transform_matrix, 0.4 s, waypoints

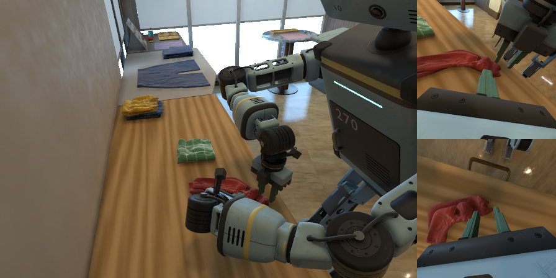R 362 -15 857, 2 -5 -100, -45 89 -5, 32. L 452 -6 879, -67 -56 -50, -64 77 0, 0. Base. Camera 652 506 1445, -18 -82 -55, -97 24 -4
right matrix: -0.890 -0.455 0.024 0.362 -0.455 0.889 -0.046 -0.015 -0.001 -0.052 -0.999 0.857; gripper: 0.032
left matrix: -0.383 -0.641 -0.665 0.452 -0.320 0.768 -0.556 -0.006 0.867 0.000 -0.499 0.879; gripper: 0.000
base: 0.000 0.000 0.000

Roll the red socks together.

right matrix: -0.893 -0.451 0.005 0.363 -0.451 0.892 -0.035 -0.021 0.011 -0.033 -0.999 0.814
left matrix: -0.384 -0.641 -0.665 0.452 -0.319 0.768 -0.555 -0.006 0.867 -0.001 -0.499 0.879; gripper: 0.003
